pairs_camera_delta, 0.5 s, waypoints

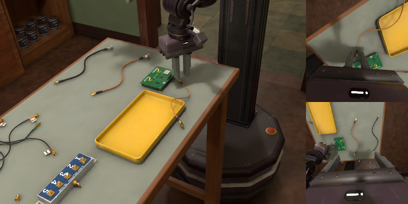R -113 -287 954, 7 79 61, -85 -27 44, 110. L 81 -82 1011, 7 79 61, -90 32 -30, 20. Camera 599, -7 -79 -61

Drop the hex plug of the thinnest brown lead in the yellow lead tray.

R: position x=+0 y=+0 z=+0 | L: position x=+1 y=+22 z=+17 rotation rx=-0.1 ry=-0.4 rz=-0.3
